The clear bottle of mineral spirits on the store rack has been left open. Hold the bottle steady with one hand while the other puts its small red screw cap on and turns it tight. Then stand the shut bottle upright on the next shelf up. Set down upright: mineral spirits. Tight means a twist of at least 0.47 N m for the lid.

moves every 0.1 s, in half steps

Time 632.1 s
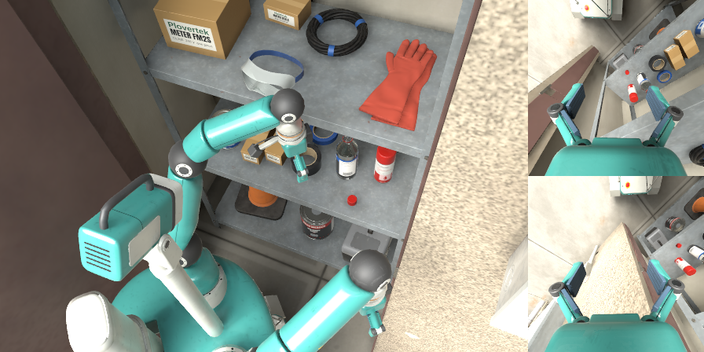C559 R523778327500600500466500594096e471755292 L489778420500600500466500594096e427755414

R498498499 L498498499
L499510504494492498500
L500528511486482492500
L499550519475470488500
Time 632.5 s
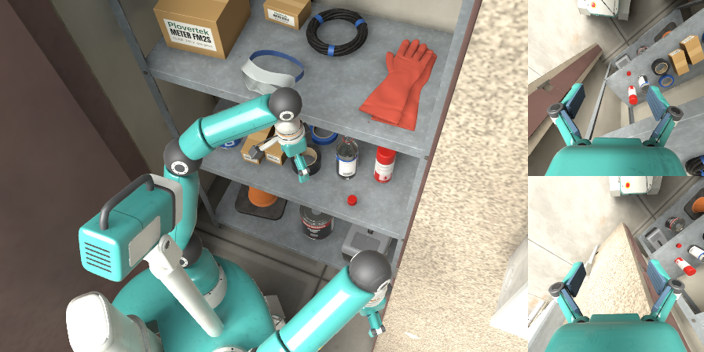C559 R523778327500600500466500594096e471755292 L489783421504600493457508590096e424755415

L499566523465458484500
L501578526460450482500
L501584526457446479500
L500586528458442477500
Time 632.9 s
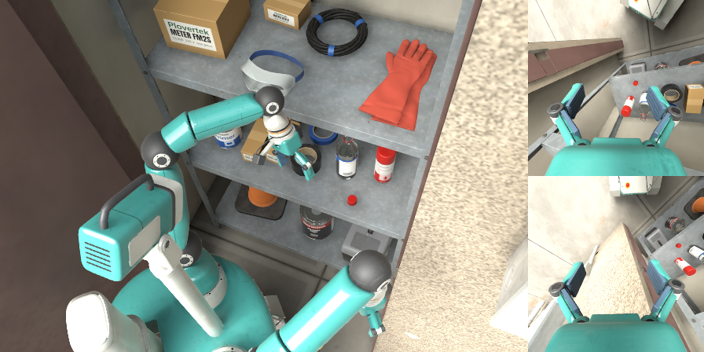C559 R523778327500600500466500594096e471755292 L490801427526591468431540560096e410754420

L500586528459442479500
L501588530460442482500
L502590533460440482500
L504590538459438484500
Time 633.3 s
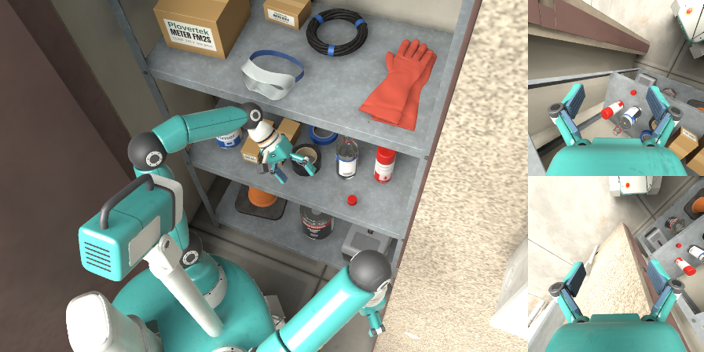C559 R523778327500600500466500594096e471755292 L490821434554573459422562508096e401755421

L510586545456438487500
L515586555455440489500
L519588566454442491500
L525586574454446492500
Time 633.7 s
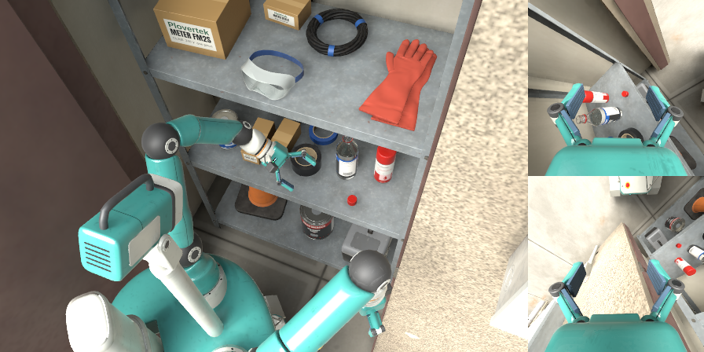C559 R523778327500600500466500594096e471755292 L494841447577555467436561453096e407759430

L529582580454450492500
L532578583454454491500
L533576586455456489500
L535574587458458488500
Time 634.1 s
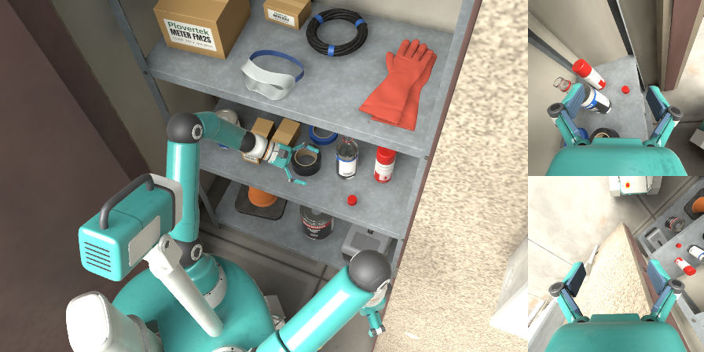C559 R523778327500600500466500594096e471755292 L500860466589540479463540416096e417774449

L535574585458458488500
L533568580459458488500
L529562574464462488500
L525552562470468488500
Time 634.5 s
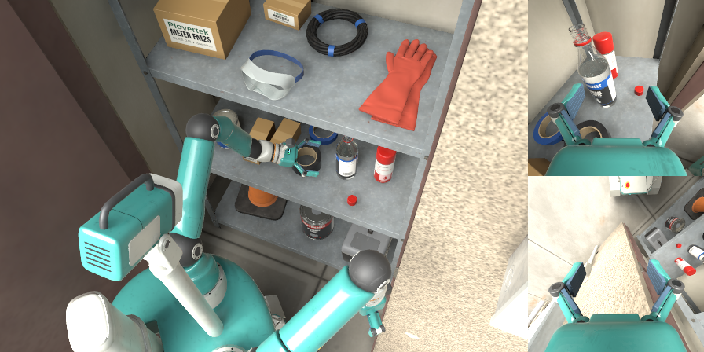C559 R523778327500600500466500594096e471755292 L506876483596529497492515401096e424793462

L523542552476472490500
L519530540480478492500
L514522529485484494500
L510512519491490496500
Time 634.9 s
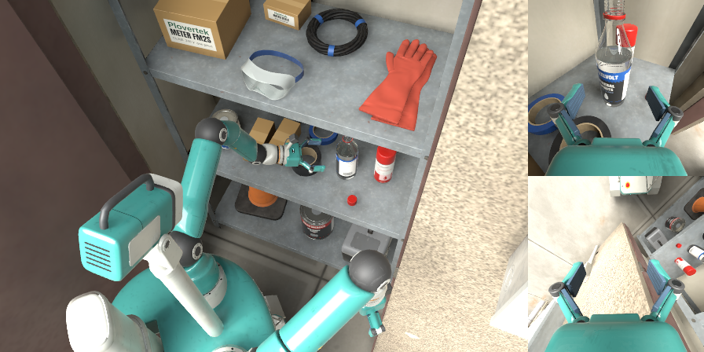C559 R523778327500600500466500594096e471755292 L509883491597524507507501400096e428804466

hold
L502496501501498498500
hold
hold
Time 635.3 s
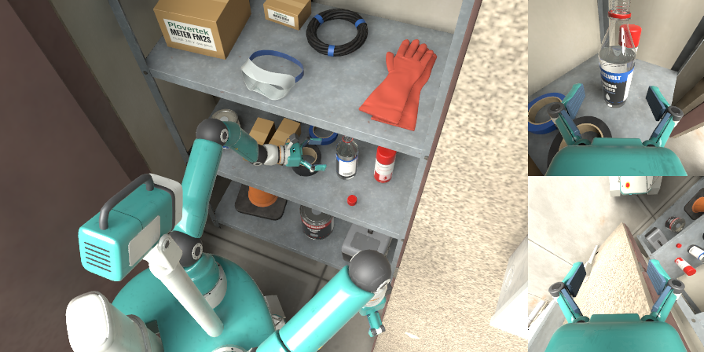C559 R523778327500600500466500594096e471755292 L510883492597523509509500400096e429805466

hold
L499496497
hold
hold
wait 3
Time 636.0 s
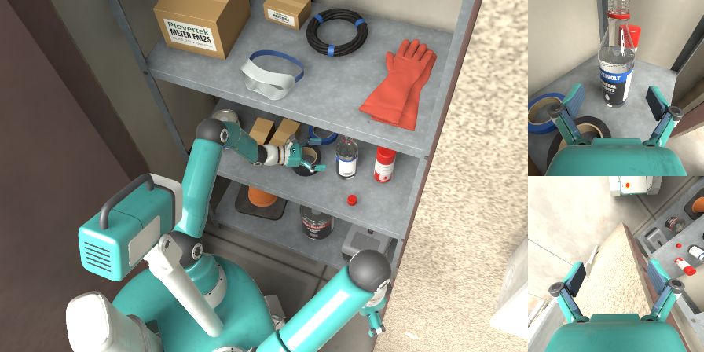C559 R523778327500600500466500594096e471755292 L510883492597523509509500400096e428805466

L500494500
hold
hold
L500498500
L514496501
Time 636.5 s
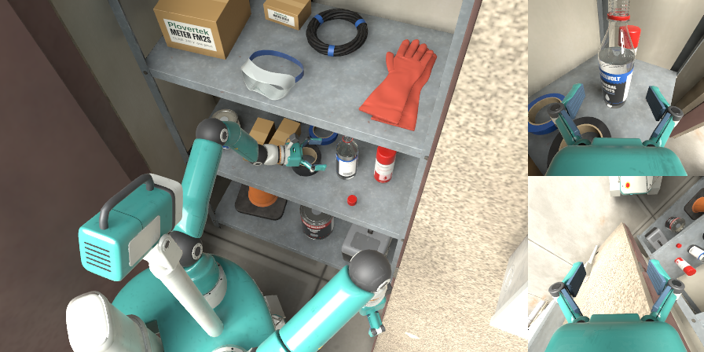C559 R523778327500600500466500594096e471755292 L510883492597523509509500400096e429805466

L533494502
L548496504
L556498505
L558498506
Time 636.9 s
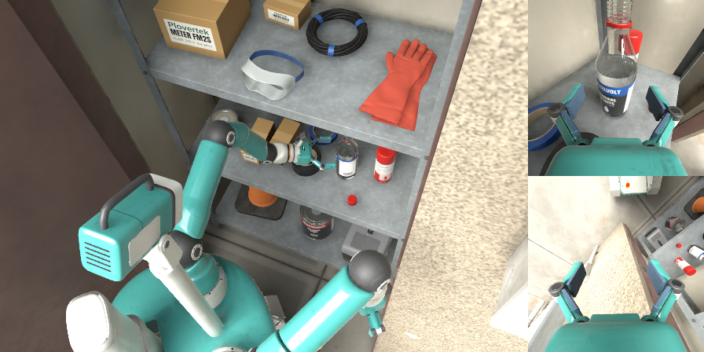C559 R523778327500600500466500594096e471755292 L520883493597523508509500400096e434807465

L554498504
L546496503
L538498502
L531498504
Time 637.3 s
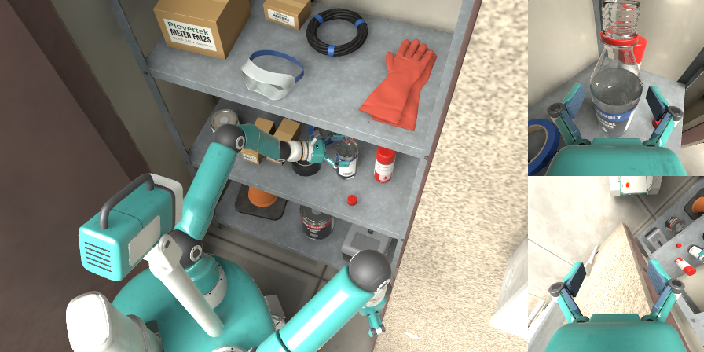C559 R523778327500600500466500594096e471755292 L530883494597523508509500400096e441810463

L523496502
L511496500
hold
hold
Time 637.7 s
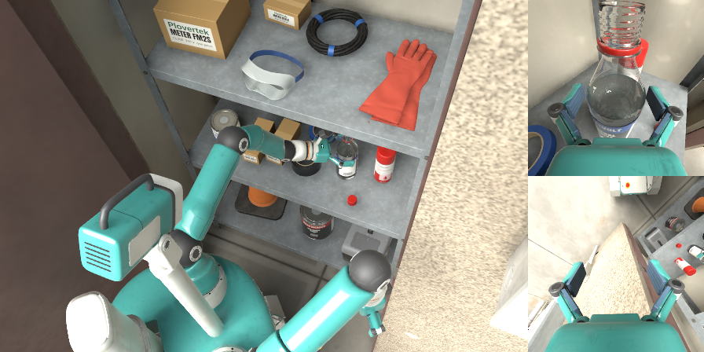C559 R523778327500600500466500594096e471755292 L534883494597523509509500400096e442812462

L500496500500500500468
L500496500
hold
hold
hold
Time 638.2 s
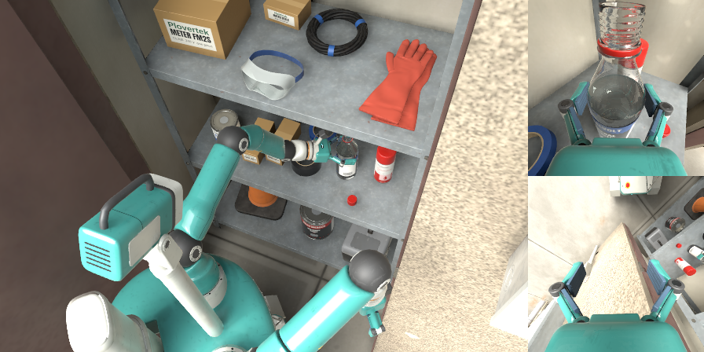C559 R523778327500600500466500594096e471755292 L534883494597523509509500400076e443811462

hold
hold
hold
hold
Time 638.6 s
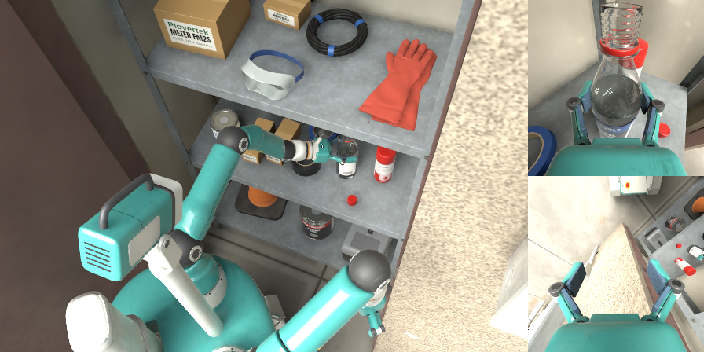C559 R523778327500600500466500594096e471755292 L534882494597523509509500400068e442811462

hold
R494518515506506507500 L500480500500500500495
R486542529513514516500 L501460498500502500500
R479564541521520523500 L504446491501510498500
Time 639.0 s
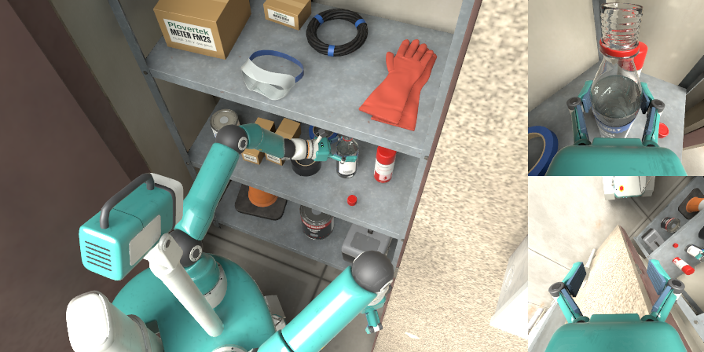C559 R522783331494600505471494595096e471755291 L534879494597524508508500400068e442809462

R473576552528526528500 L504450480501520498500
R471584562531530531500 L505460472501528498500
R472590566530532533500 L505468465501536498500
R472592566532534534500 L507470455501542498500
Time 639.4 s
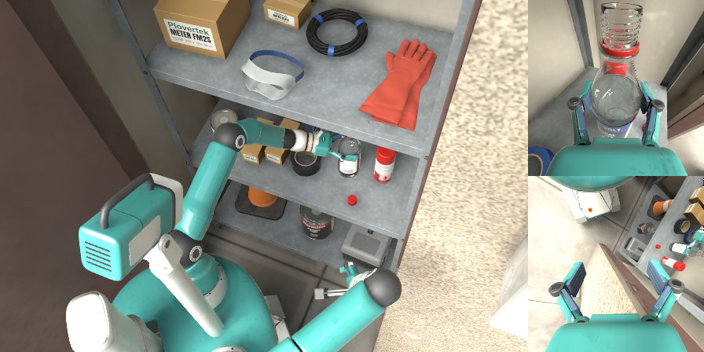C559 R516802344475593528496470595096e471755287 L535871488597523488488500401068e441806461

R469592567532534534500 L507470449501544498500
R469592567532534534500 L507472438500544500500
R471590568529536535500 L504474431500546500500
R475590568528538537500 L498476422501546498500
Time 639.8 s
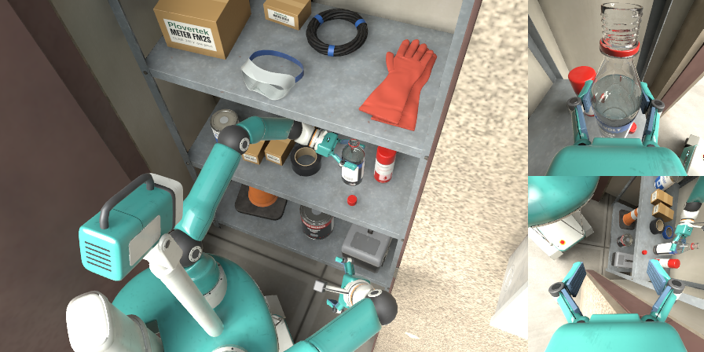C559 R509822359463575556531453583096e475757286 L537866475587523456455499411068e444809461

R477590568529538535500 L497480415501544498500
R482590568527538536500 L495486410501540498500
R488588564522538537500 L488494409501538498500
R494584558518538535500 L484502410500534500500
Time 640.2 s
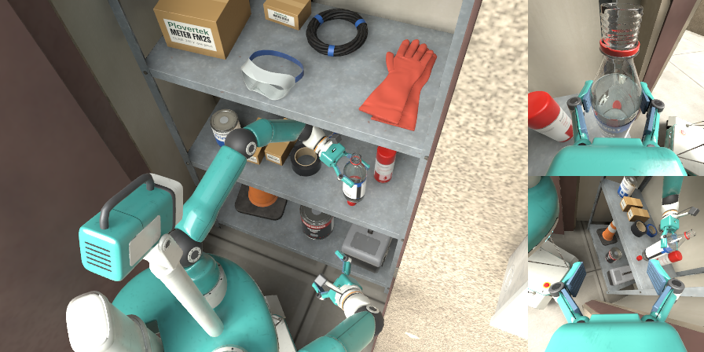C559 R506840372463554576561452563096e488764292 L536864458572523434432500427068e450809458

R502582555517538533500 L481508411500530500500
R511582554517538533500 L478512414500528500500
R517582554515538532500 L478514418500526500500
R528586554517542533500 L480514425500524500500
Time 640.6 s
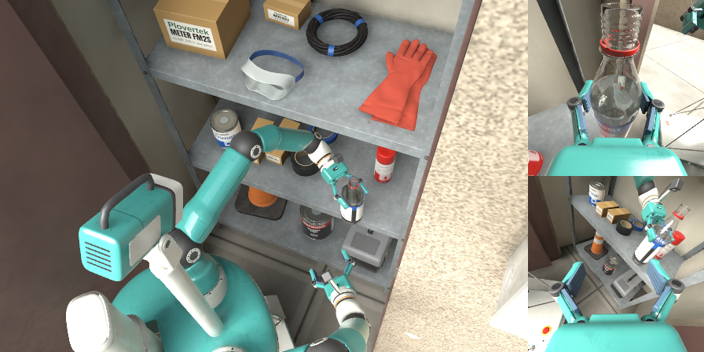C559 R507859385475535590587466537096e504779302 L532867439555523420417500444068e454808454

R533590552518544531500 L480514432500522500500
R537584547517542528500 L481512439500520500500
R536576540516540526500 L484508447500516500500
R532564532515534521500 L485506456503514499500
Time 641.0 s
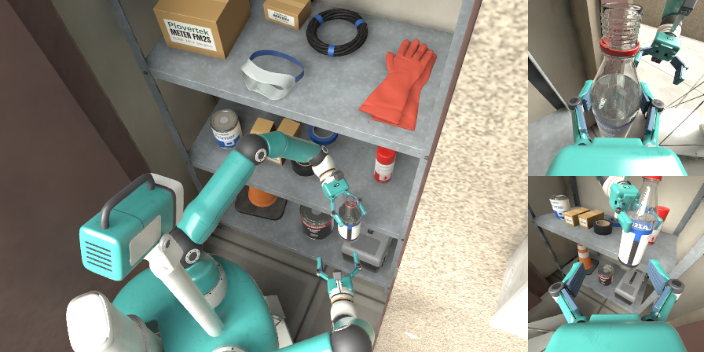C559 R515880397501519598599488501096e516801314 L528872423540523411409500459068e457808452

R527552525513528516500 L487506463503512499500
R520538521508522512500 L489504472500508500500
R513526516505516509500 L492500477500506500500
R505512509503510503500 L494498487500504500500
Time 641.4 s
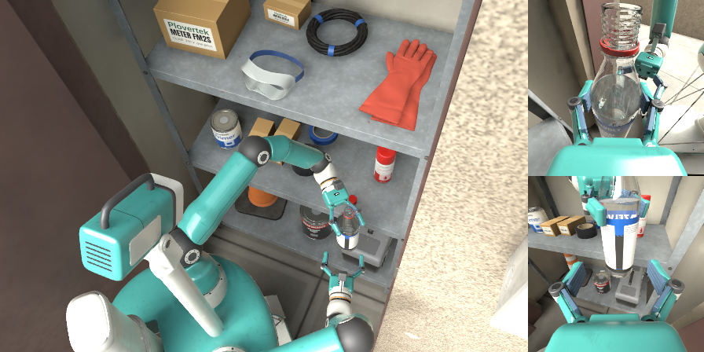C559 R520889401516513598599499484096e518814321 L526874416534524409406500465067e459808450

R499502502502504501500
hold
L497494501
hold
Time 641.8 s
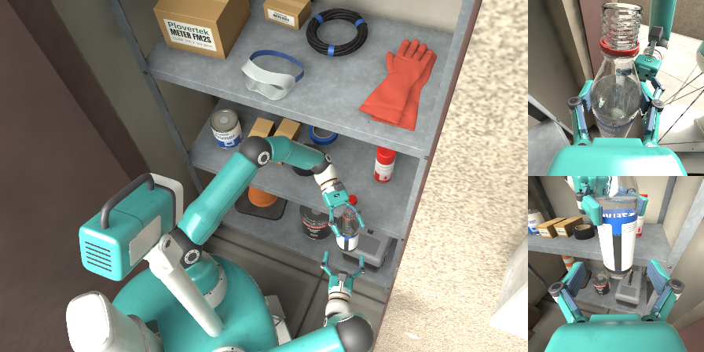C559 R521890402518512598598500482096e518815322 L525874416533524409406500466067e459808450

hold
hold
hold
hold
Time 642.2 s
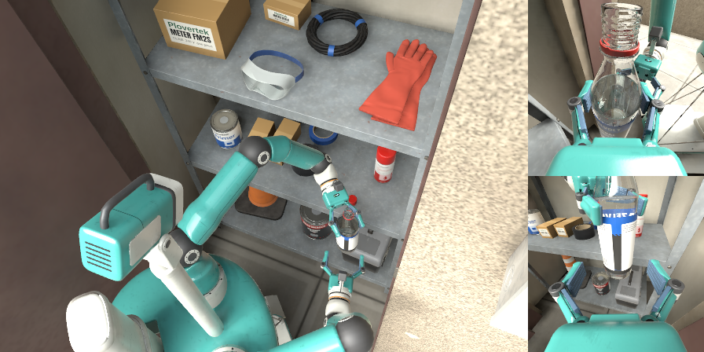C559 R521890402518512598598500482096e518815322 L525874416533524409406500466067e459808450

R498492499
hold
hold
hold
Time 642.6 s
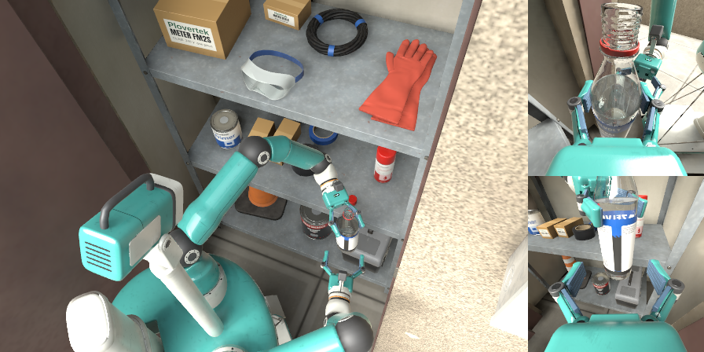C559 R521889402518512598598500482096e518815321 L525874416533524409406500466067e459808450

R501496513
R505494530
R510496545
R512498552
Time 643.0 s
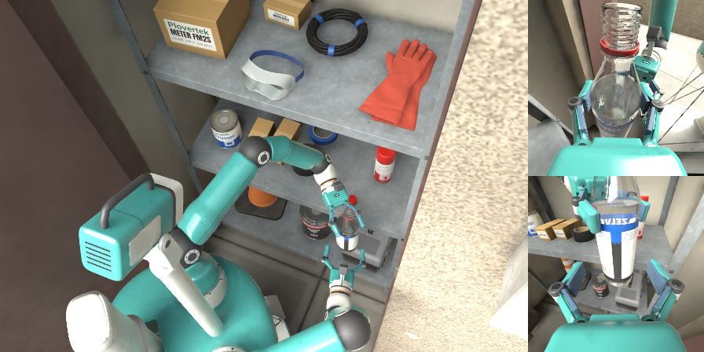C559 R522889408517512598598500483096e516815326 L525874416533524409406500466067e459808450

R509498553
R508496550
R507496542
R506498535
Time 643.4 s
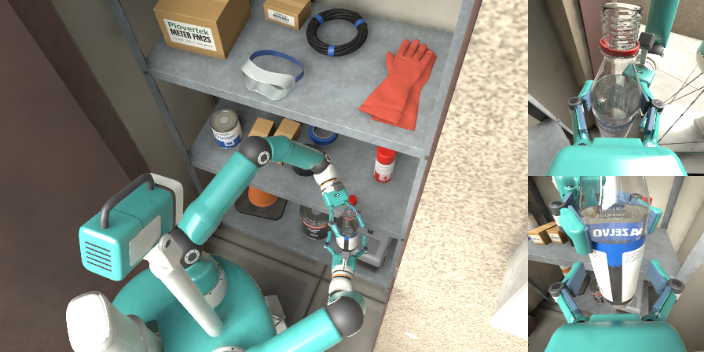C559 R524889419517512598598500483096e513816334 L525874416533524409406500466067e459808450

R504498527
R503496520
R500496511
hold
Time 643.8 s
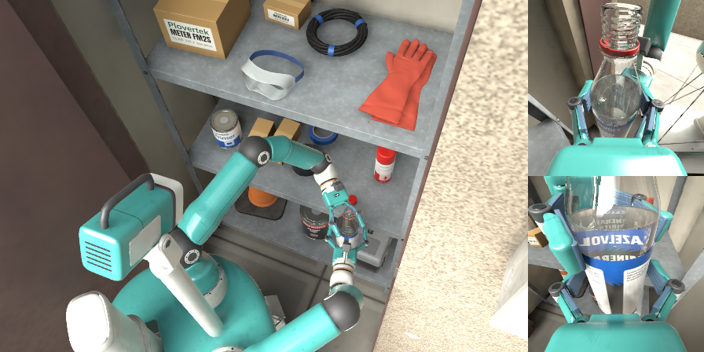C559 R525889424518512598598500482096e512817337 L525874416533524409406500466067e459808450

hold
R497496497500500500468
hold
hold
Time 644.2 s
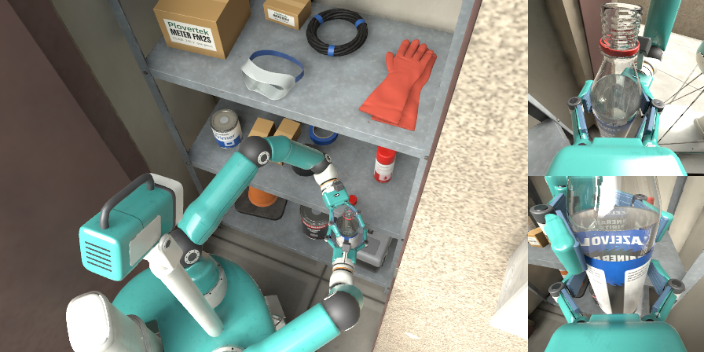C559 R525889424518512598598500482095e512816337 L525874416533524409406500466067e459808450

hold
hold
hold
hold
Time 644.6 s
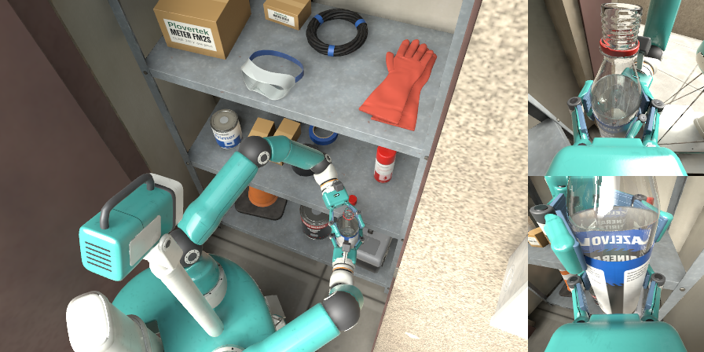C559 R525889424518512598598500482068e512816337 L525874416533524409406500466067e459808450

hold
R498498499500500500496
hold
hold
hold
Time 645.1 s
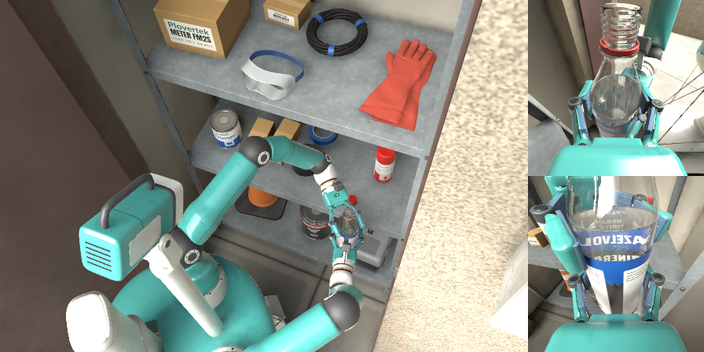C559 R525889424518512598598500482067e512817337 L525874416533524409406500466067e459808450

hold
L498496499500500500529
hold
hold
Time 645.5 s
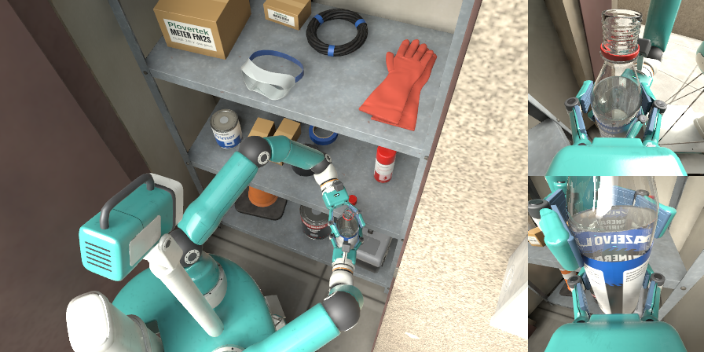C559 R525890423517512598598500482067e512817337 L525873416533523409406500466077e459808450

hold
R500492500
hold
L493498512
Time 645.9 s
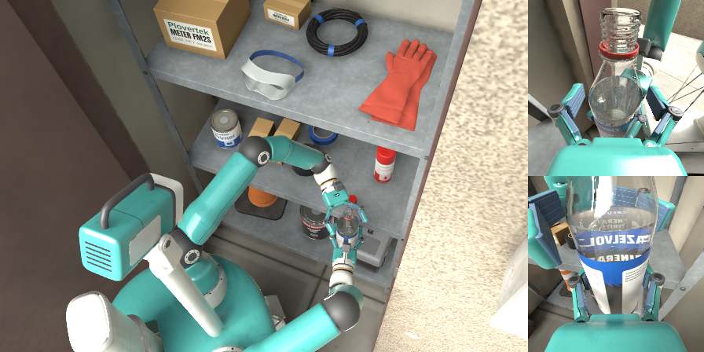C559 R525890424518512598598500482067e512817337 L525874416533524409406500466096e459808450

L485496537
L476496566
L469500589504500501500
L477514592516496513500
